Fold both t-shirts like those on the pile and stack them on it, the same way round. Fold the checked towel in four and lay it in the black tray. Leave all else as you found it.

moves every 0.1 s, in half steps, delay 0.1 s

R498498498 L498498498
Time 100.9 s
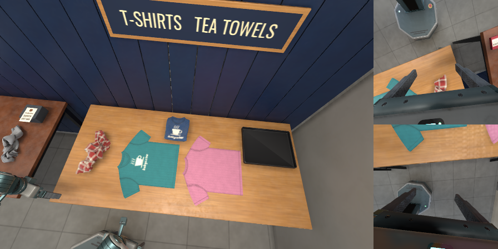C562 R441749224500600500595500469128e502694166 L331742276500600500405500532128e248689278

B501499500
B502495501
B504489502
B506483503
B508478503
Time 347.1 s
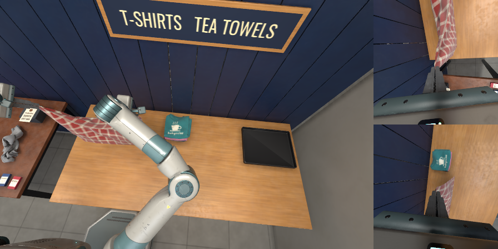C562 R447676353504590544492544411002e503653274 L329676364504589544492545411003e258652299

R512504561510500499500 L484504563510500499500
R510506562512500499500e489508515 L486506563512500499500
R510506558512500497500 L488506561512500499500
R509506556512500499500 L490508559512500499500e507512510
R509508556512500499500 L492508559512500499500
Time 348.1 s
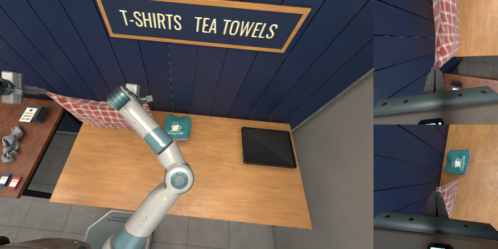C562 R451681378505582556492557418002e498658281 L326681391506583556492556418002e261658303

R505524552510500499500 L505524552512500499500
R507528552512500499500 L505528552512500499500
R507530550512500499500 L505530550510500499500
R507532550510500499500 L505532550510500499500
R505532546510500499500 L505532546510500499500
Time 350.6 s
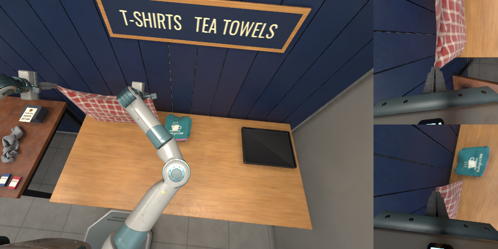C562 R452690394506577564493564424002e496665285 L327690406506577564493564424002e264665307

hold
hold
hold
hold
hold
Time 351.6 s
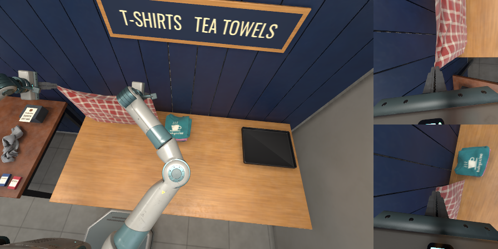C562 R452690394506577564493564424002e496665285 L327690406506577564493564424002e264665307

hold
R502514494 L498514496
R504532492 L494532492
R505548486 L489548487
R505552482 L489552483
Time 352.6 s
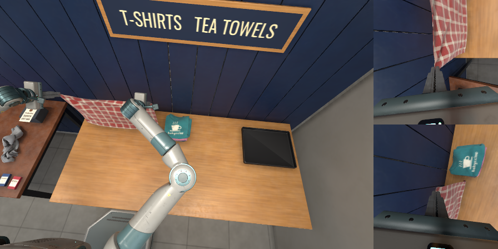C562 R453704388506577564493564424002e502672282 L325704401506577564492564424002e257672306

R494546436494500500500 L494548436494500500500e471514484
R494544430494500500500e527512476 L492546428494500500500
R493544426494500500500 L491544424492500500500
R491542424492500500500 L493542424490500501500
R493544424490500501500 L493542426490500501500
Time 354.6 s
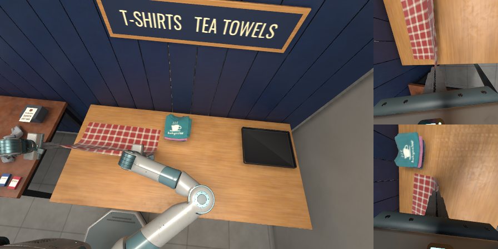C562 R447747325503593537491537408002e521687263 L319747338504593537491537408002e235686290

R494550428482500501500 L494548428482500501500
R494546430480500501500 L494544432480500501500
R494542434480500501500e506514496 L494542434480500501500
R494538438480500503500e502508496 L494540438480500501500
R494536440482500503500 L494536440480500501500e498510498
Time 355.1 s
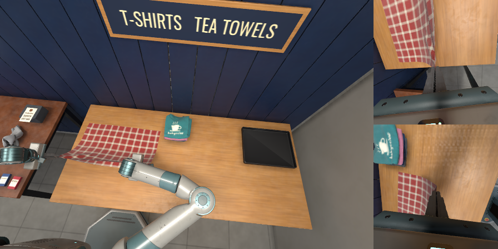C562 R446757312502597525491525404002e522691262 L318757324503597525491525404002e233690289

R495532444482500501500 L495534444480500501500e502506500
R495528448482500501500 L495528450482500503500
R496520464486500501500 L496520464
L499508480492500500500
hold
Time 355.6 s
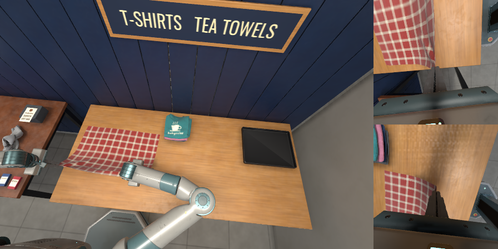C562 R445762303501599514491514401002e523692262 L317762316501599515491515402003e233691288

hold
hold
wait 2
R499498484494500500500 L497498484496500500500
R498498470490500501500 L496500470490500501500
R497500458486500501500 L495500458486500503500
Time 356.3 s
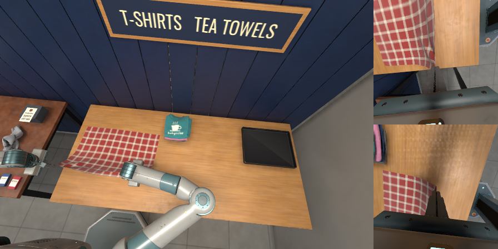C562 R444762301501599512491512401002e523692262 L317762314502599512491512401003e232691288

R497500454484500501500 L495500454484500503500
R497500452482500501500 L495500452482500503500
R497500454482500503500 L495500452482500501500
R495500454484500503500 L495500454482500501500
R495500452484500501500 L495500454482500501500
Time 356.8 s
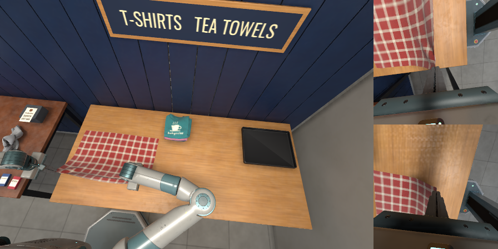C562 R444763293500600502491502400002e523693261 L316763306500600502491502400003e232691288

R495500452484500501500 L495500454482500501500
R497500454482500501500 L493500452484500501500
R495500454482500501500e500500502 L493500452484500503500
R497500456484500501500e500496500 L493500454484500503500
R498498466488500501500 L496498468
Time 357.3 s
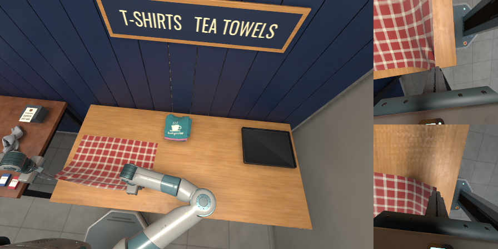C562 R443763284499600490491490401002e523693260 L315763297499600490491490401003e232692287

hold
R500498492
hold
hold
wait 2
R501486514502500500500 L503486514
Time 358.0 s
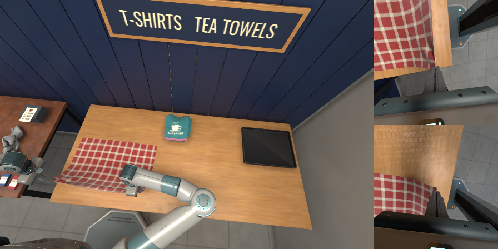C562 R443763281499599486491486401002e523693260 L314763294499599486491486401003e232692287

R504474530 L504474532502500500500
R507464548504500500500 L507464548
R507462554504500500500 L507464554504502500500e511476513
R508466558504500500500 L508466558504502500500
R508468560504500500500 L508468560506500500500
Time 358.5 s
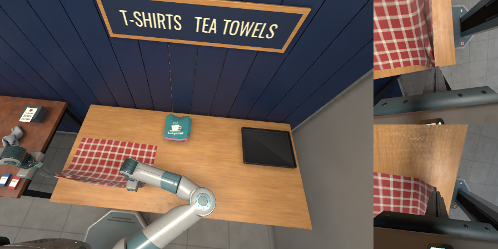C562 R444757290499599488491488401002e522690262 L315757303499599488490488401003e234689289

R508472564 L508472564
R508474566 L508476566
R508478570 L508478572
R511480573 L509480574
R511484575e476490532 L509484576
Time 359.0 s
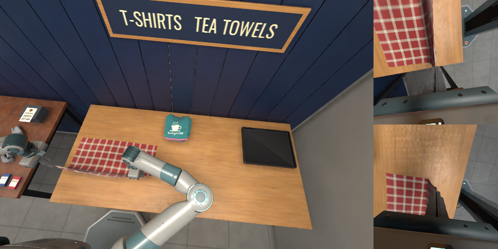C562 R446752304498599489491489401002e519688266 L317753317499599489491489401003e238687294

R511488575e476490532 L511488577
R511496577500500500500 L509496580500500500500
R509504580498500500500 L509504580496500500500
R511514581494500500500 L509514582494500500500
R509524582494500500500 L511522581494500500500e553506541
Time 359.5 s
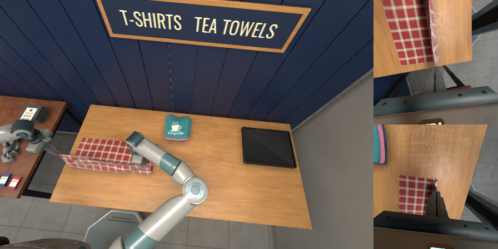C562 R448752318498599488491488401002e515687271 L319752331499599488491488401003e244686298

R511530579494500500500 L511530579494502500500
R511534575494500500500 L509534578494500500500
R510538571492500500500 L509538574492500500500
R508546570490500499500 L508546572492500502500
R508554568490500499500 L508554570490500503500
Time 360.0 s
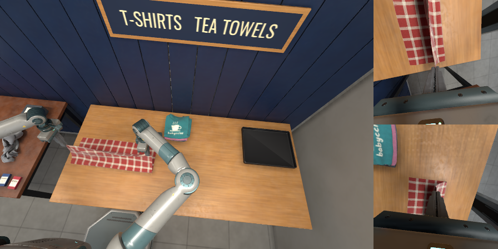C562 R450758334497598481491481402002e507691281 L321758348499598481491481402003e254689306

R508562566490500499500e441526552 L508562566490500503500
R508566560490500501500e441532548 L508566562490500501500e550526527
R507566554490500501500 L505566554490500501500e572542534
R507564546490500501500 L505564548490500503500e576542533
R507562542490500501500 L507564544490500503500
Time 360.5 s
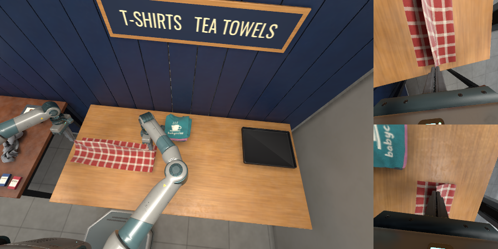C562 R451771347497596473491473404002e496697290 L322771361498596473491473404003e266695313

R506564538490500501500 L506564538490500503500
R506560534490500501500 L506560534490502501500
R506560528490500501500 L506558530490502501500
R503556522490500501500 L503556524490500503500
R503540514 L501540514492500502500
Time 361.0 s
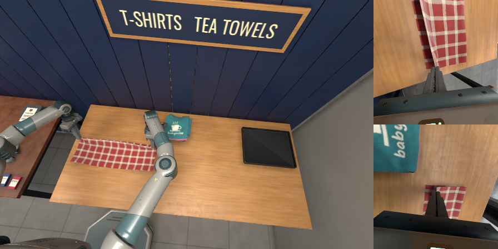C562 R453785356496593464491464407002e481706299 L324785369497593465491464407003e284706319

L500522506
hold
R500498496
hold
hold
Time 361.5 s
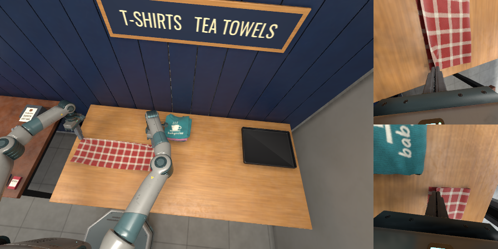C562 R453788357496593463491463408002e478708300 L324788370496593463491463408003e288708320

hold
hold
hold
R500500496 L500498496
R500500496500500500510 L500500496500500500510
R500502498 L500502498502500500500
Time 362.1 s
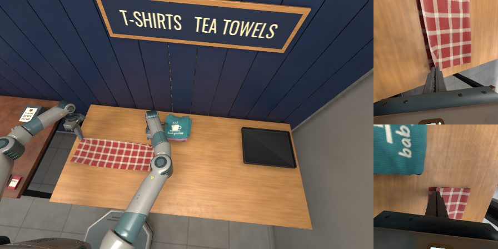C562 R453788357496593463491463408012e478708300 L324788370496593463491463408010e288708320

R500500498504500498512 L500502498504500500514
R498500500 L500500500506500500500
R500498500508500498500 L500498500508500500500
R500500506512500499500 L500498504512500497500
R503500510518500499500 L501500512518500497500
